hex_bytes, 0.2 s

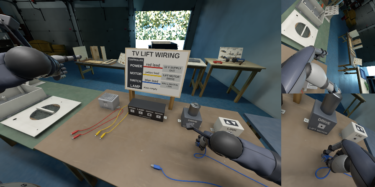R 293 476 264, -8 100 5, 64 2 77, 0, tips 14 52 120, 32 63 127, 4 42 118, -10 43 55, -22 42 51. L -318 110 441, 22 11 97, 90 -40 -16, 96, tips 15 12 123, 21 -106 124, 4 -106 125, -13 -107 122, -28 -104 102. Base. Head 19 32. Camera 526, 0 53 85, 100 0 0

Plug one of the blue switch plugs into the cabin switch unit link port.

88179985B71B7286E0FFF800800800800800800800800800800800800800800800800800800800800800000800800800800800800800800800800800800800800800800800800800800
